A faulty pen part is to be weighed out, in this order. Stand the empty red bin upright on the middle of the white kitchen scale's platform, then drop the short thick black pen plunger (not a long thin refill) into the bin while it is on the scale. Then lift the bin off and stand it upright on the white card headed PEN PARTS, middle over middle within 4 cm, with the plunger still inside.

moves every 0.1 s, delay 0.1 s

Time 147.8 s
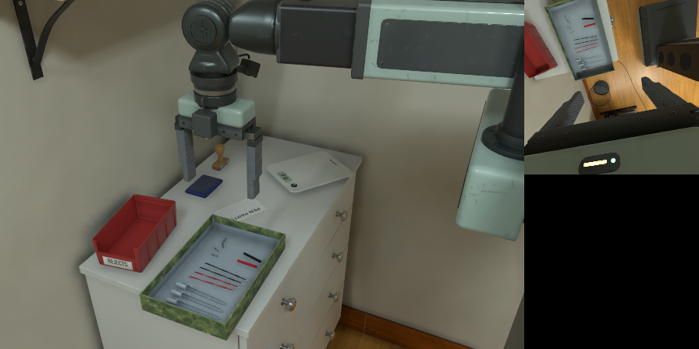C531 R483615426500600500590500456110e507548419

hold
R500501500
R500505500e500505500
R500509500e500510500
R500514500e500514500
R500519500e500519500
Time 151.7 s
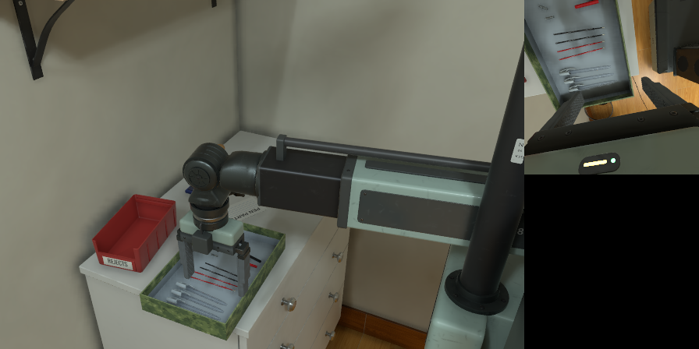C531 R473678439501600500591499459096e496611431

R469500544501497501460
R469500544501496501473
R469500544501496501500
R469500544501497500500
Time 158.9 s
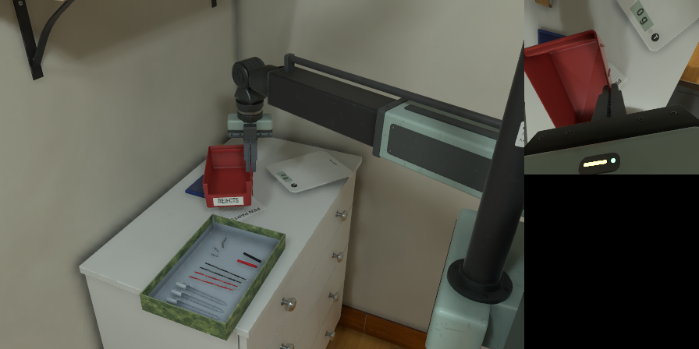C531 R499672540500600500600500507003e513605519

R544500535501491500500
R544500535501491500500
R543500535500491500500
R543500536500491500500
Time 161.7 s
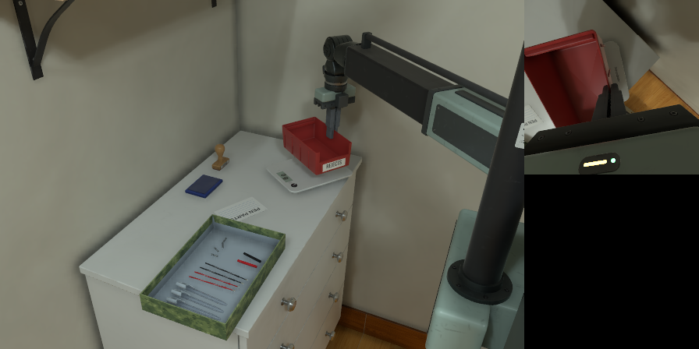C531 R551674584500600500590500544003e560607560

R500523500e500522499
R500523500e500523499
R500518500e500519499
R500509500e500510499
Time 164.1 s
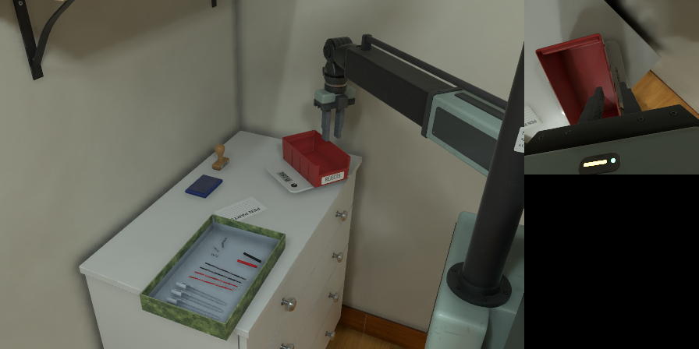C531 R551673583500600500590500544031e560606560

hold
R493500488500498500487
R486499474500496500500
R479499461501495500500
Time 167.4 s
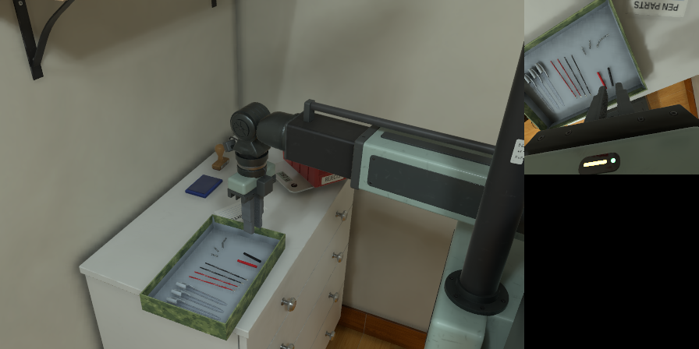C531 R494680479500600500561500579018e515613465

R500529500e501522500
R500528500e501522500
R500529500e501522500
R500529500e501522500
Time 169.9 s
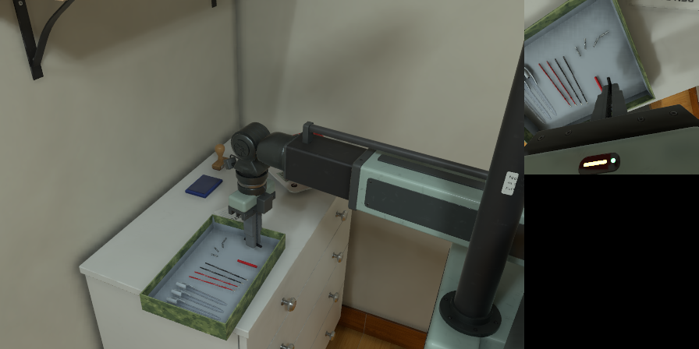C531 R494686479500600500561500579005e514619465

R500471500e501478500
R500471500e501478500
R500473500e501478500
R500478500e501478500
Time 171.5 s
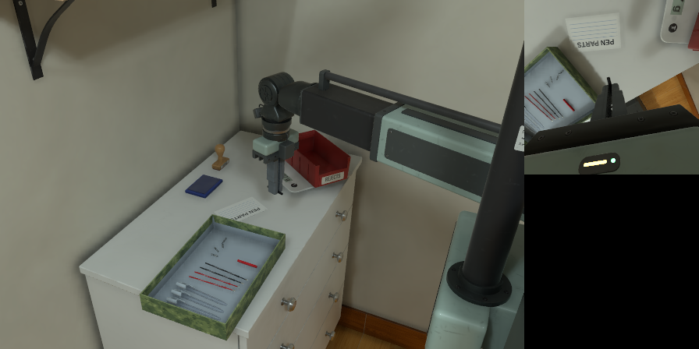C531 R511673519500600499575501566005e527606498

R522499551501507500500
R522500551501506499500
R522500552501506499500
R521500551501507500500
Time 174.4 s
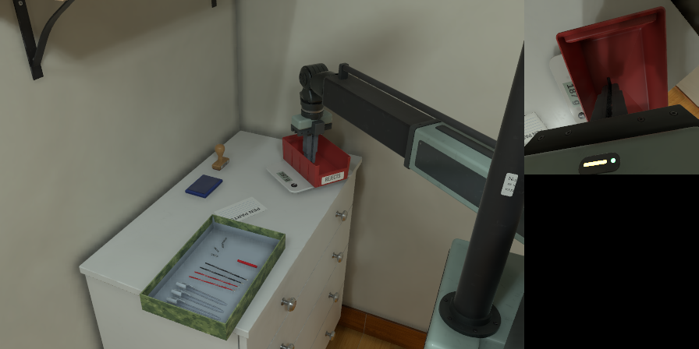C531 R535689575500600500589500545005e545622552

hold
hold
hold
hold
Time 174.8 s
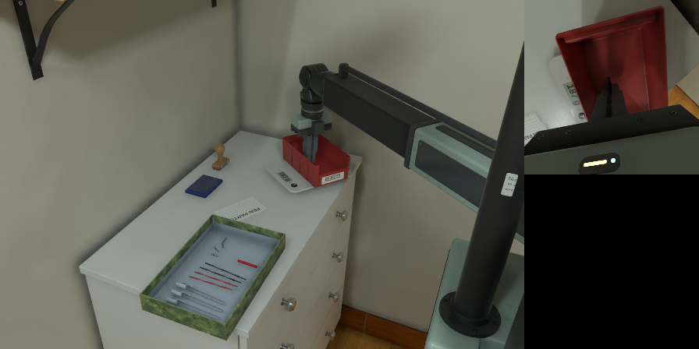C531 R535689575500600500589500545024e545622552

hold
hold
hold
hold
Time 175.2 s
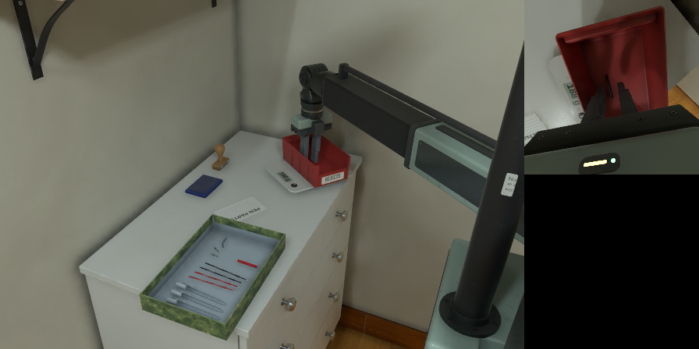C531 R535689575500600500589500545024e545622552

R500498500
R500492500e500492500
R500483500e500484500
R500476499e500478500
R500473499e500477500
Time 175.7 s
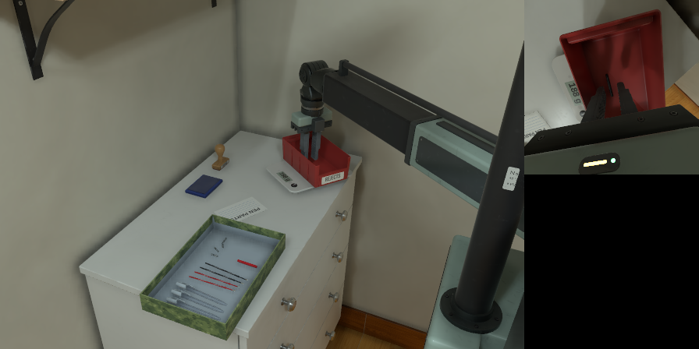C531 R535683575500600500589500545024e545616552

R500474500e500477500
R500477500e500478501
R501484500e500484501
hold
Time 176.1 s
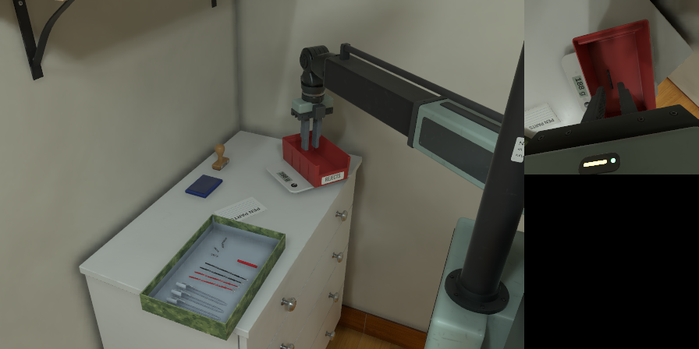C531 R535675575500600500589500545024e545607552

hold
hold
hold
R489500495500500500518
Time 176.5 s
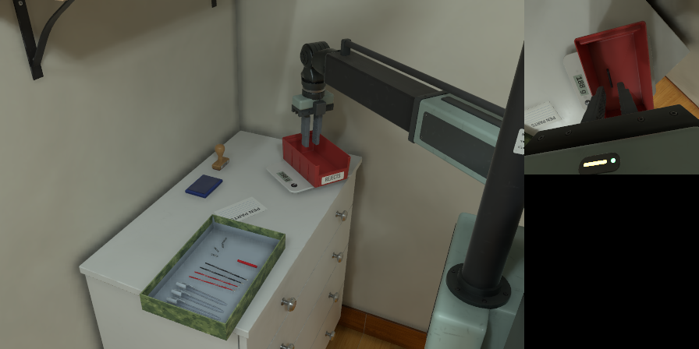C531 R535674575500600500589500545024e545607552

R479500490
R478500489
R483500491
R491500495
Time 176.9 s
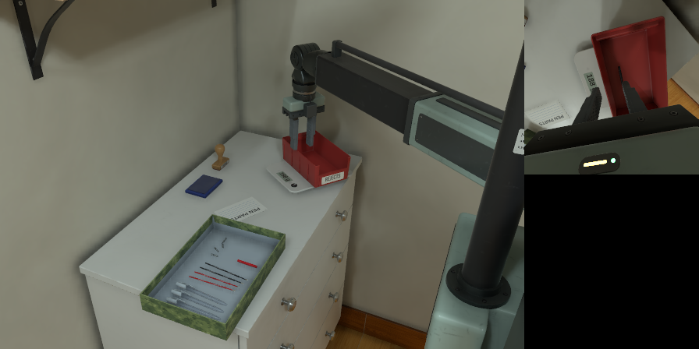C531 R527674571500600500589500545042e538607549

hold
hold
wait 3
R500502500
R500509500e499509501
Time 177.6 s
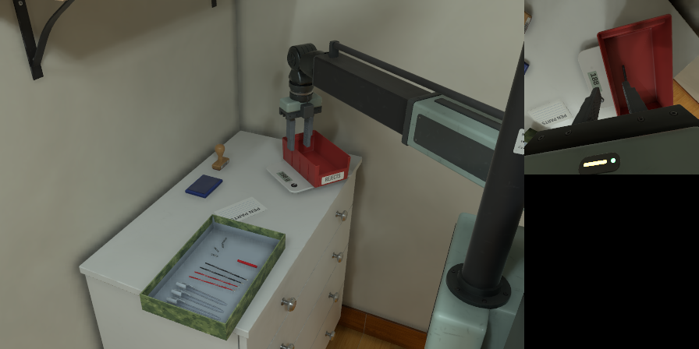C531 R526674571500600500589500545042e538608548

R500517500e499517501
R500522500e499521501
R500520500e499521501
R500514500e499514501
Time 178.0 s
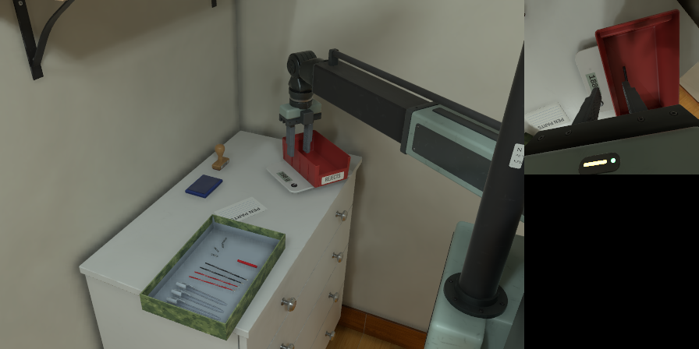C531 R526682571500600500589500545042e538616548

hold
hold
hold
hold
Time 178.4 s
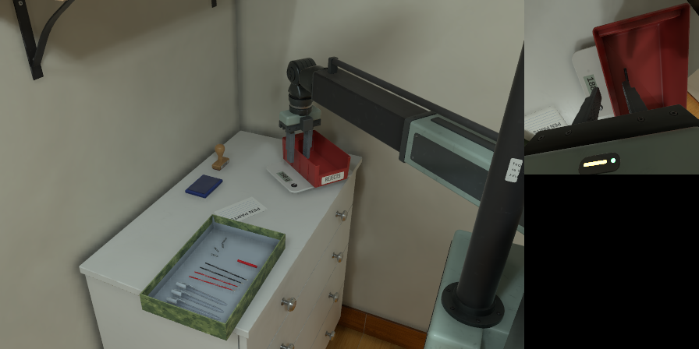C531 R526684571500600500589500545042e538617548

R500500500500500500460
R500500500500500500460
R500500500500500500460
hold
R500500500500500500472
hold
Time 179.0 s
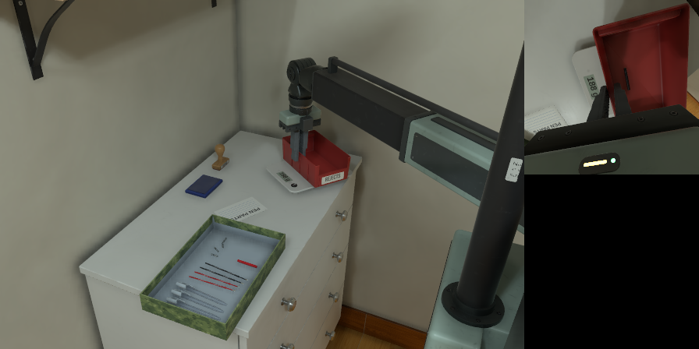C531 R526684571500600501589500545003e537617548

hold
hold
hold
hold
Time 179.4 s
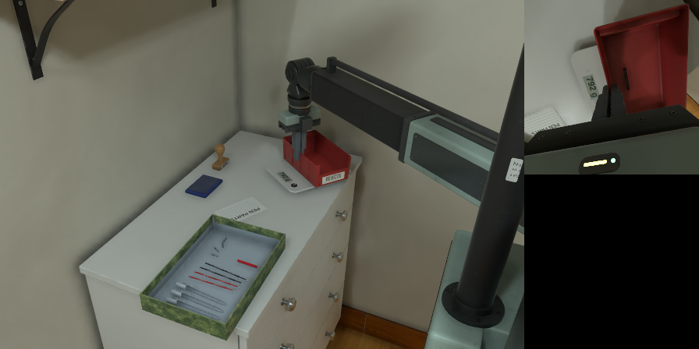C531 R526684571502600501589498545003e536617548

hold
R499499500
R499493500e504493503
R499487500e504487503
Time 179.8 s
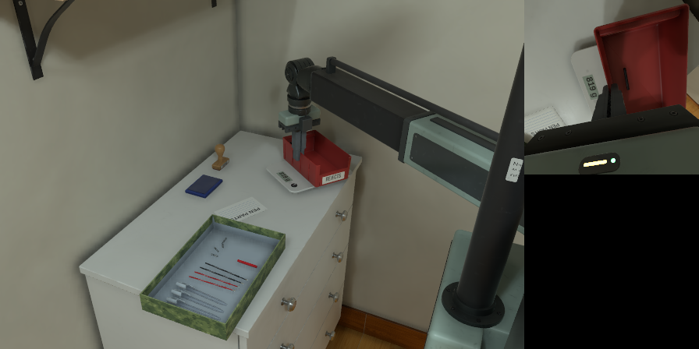C531 R526684571501600501589498545003e537616548

R501484500e502484502
R500488499e499489500
R500495500
hold
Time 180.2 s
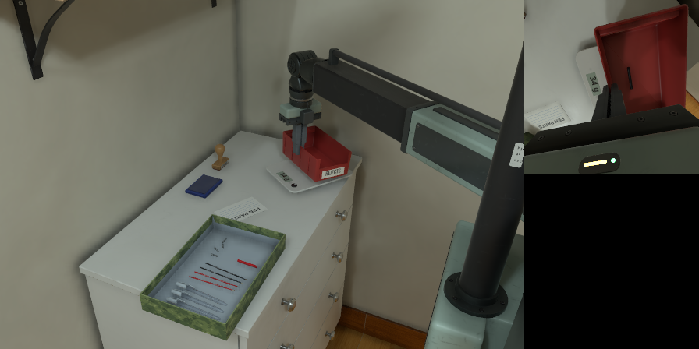C531 R526678571499600500589501545003e538611548

hold
hold
R492499490500496499500
R484499480500493499500
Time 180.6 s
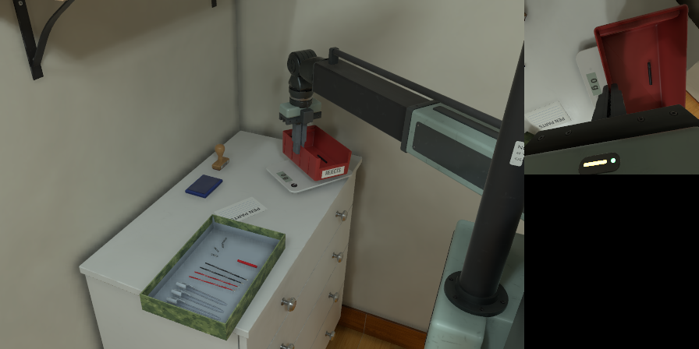C531 R525678569500600500588500547003e537611547

R476500470500490499500
R471500465500488500500
R468500462500487500500
R468499462500487500500
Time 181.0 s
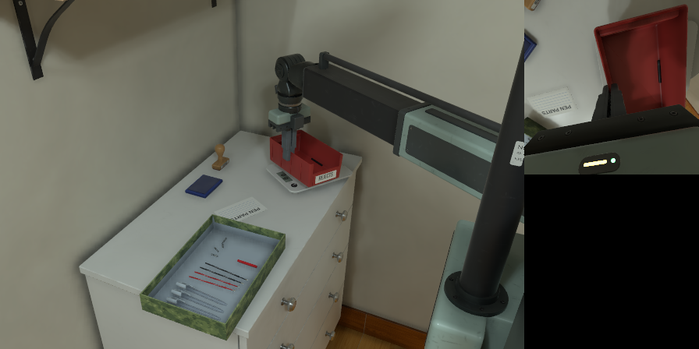C531 R513679555500600500579500561003e526611534

R469499462500487500500
R469499462500487500500
R469499462500486500500
R469500462500487500500
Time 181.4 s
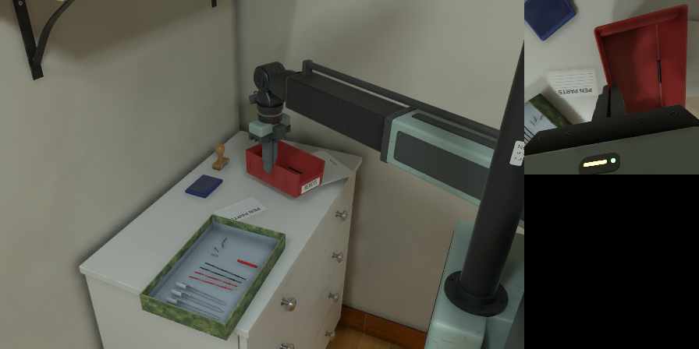C531 R501678541500600500568499574003e515611519

R468500462499487500500
R469500463499487500500
R472500466500488500500
R475500469500489500500
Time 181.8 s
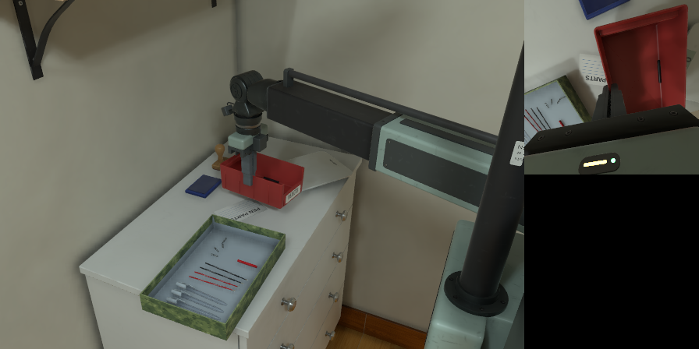C531 R486678523500600500550500587003e504611505

R481500476500492500500
R487500484500495500500
R493500493
R498500498500499500500
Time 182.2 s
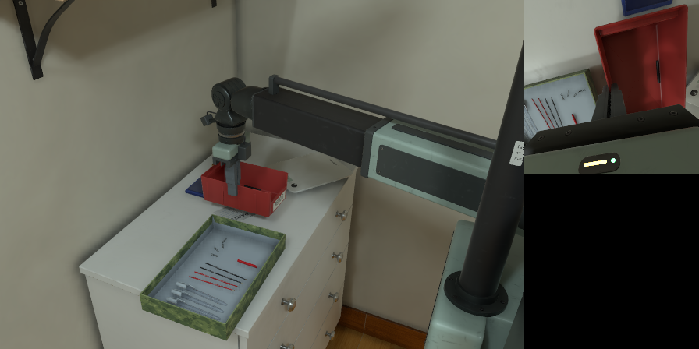C531 R480678516501600500542500591003e499611499

R500500500
hold
hold
R500505500e502506499
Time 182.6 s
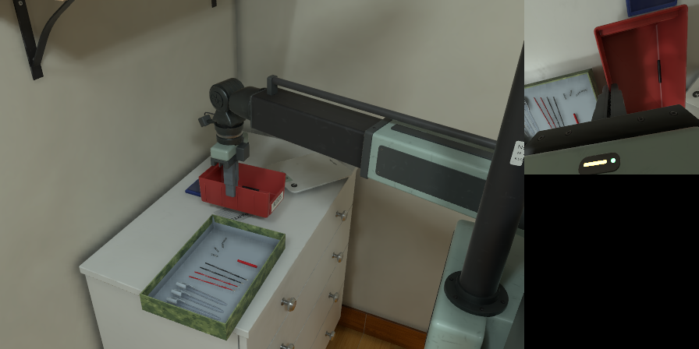C531 R480678516500600500542500591003e498611499

R501513500e502514499
R500520500e502520499
R500521500e501521499
R500516500501500500500e501516499
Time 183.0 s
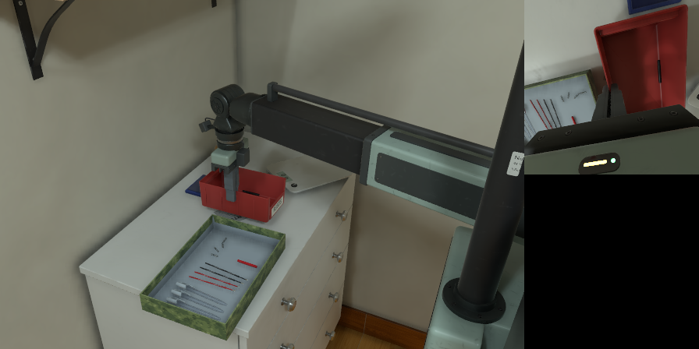C531 R480684516500600500542500591003e499618499

hold
hold
hold
hold
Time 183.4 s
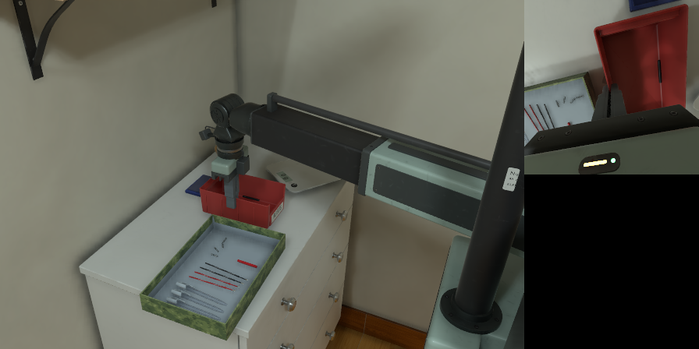C531 R480687516501600501542499591003e499620498

R500500500499500500528
hold
R500500500499500501500
hold
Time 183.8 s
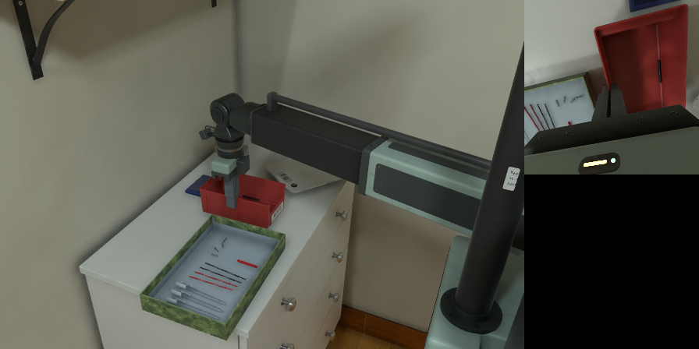C531 R480687516501600501542499591023e499620498

hold
hold
hold
R500496500e500496500
R500488500e500488500
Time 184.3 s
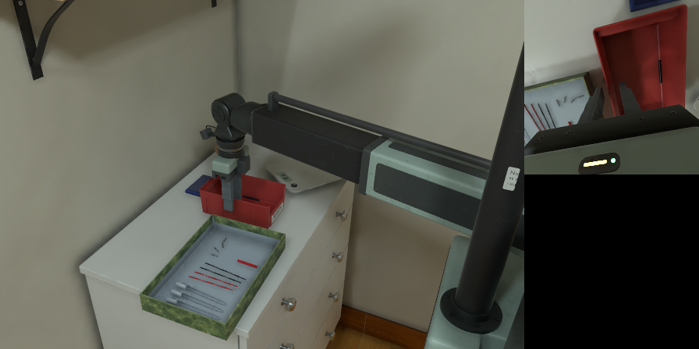C531 R480687516500600500542500591031e499620499

R500480500e500481500
R500474500e500478500
R500470500e500477500
R500470500e500478500
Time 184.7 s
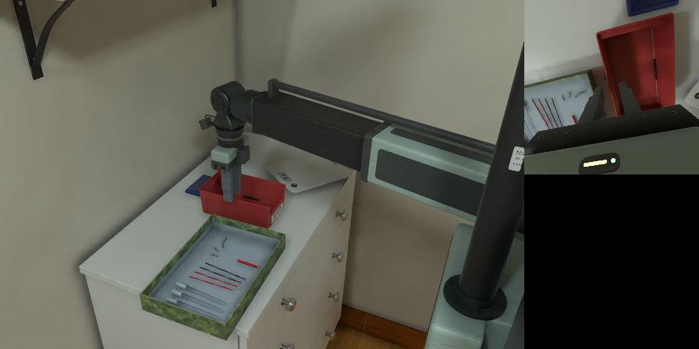C531 R480678516500600500542500591031e499611499

R500471500e500478500
R500471500e500478500
R500471500e500478500
R500471500e500478500
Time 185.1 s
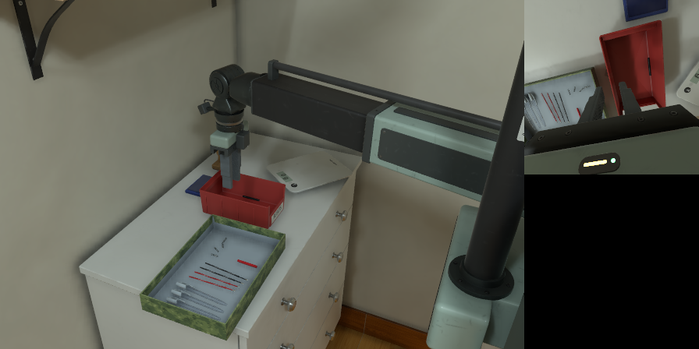C531 R480666516500600500542500591031e499601499

R500475500e500478500
R500482500e500482500
hold
hold
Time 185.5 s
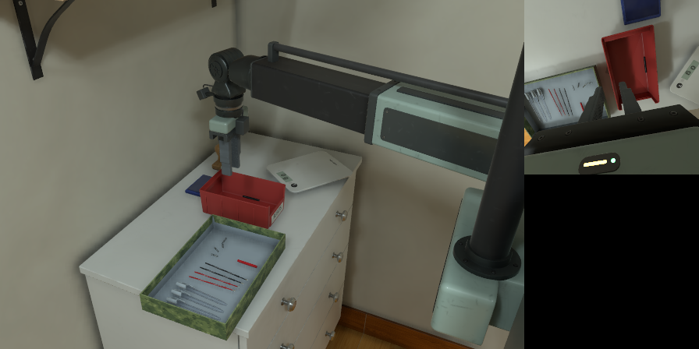C531 R480660516500600500542500591031e499593499

hold
hold
hold
hold
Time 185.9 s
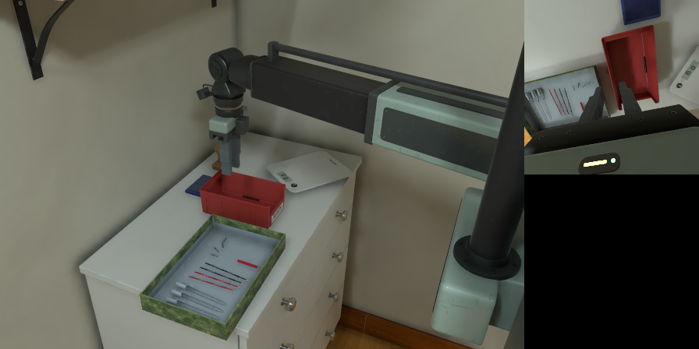C531 R480661516500600500542500591031e499594499

hold
hold
hold
hold
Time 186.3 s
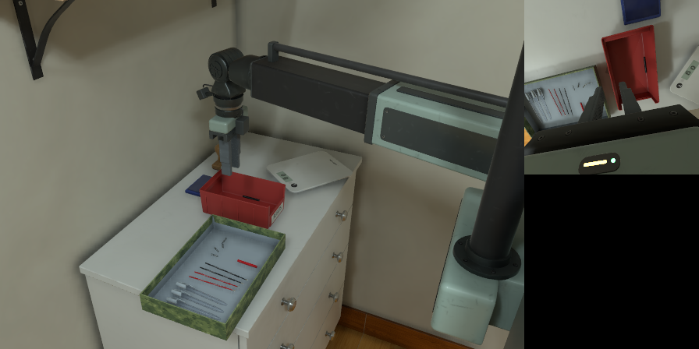C531 R480661516500600500542500591031e499594499

hold
hold
hold
hold
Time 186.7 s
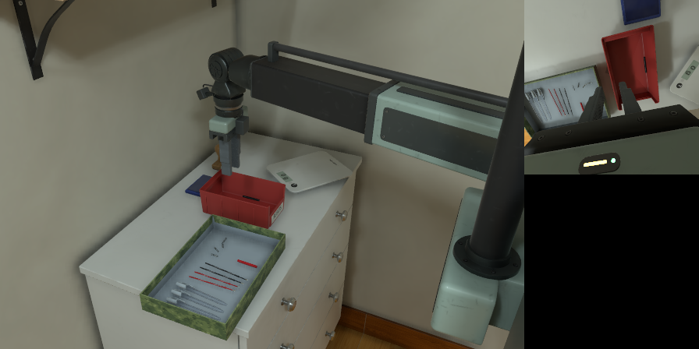C531 R480661516500600500542500591031e499594499

done
